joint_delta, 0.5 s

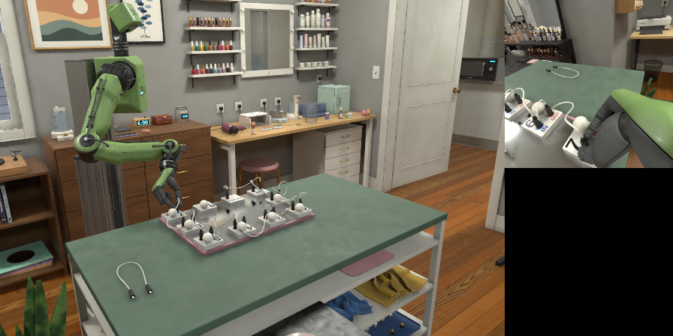R joints -13 48 108 -97 156, 368 -533 895, 52 -35 -78, -65 -76 -9, 4, tips 15 33 124, 16 59 125, 6 44 74, -10 40 66. Torso joints 759. Base. Camera 688 -1806 1415, -4 96 -29, 100 4 -2

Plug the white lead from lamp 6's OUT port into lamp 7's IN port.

R500500500500500496t501514495i502485495m500500497r500500497 B500500500
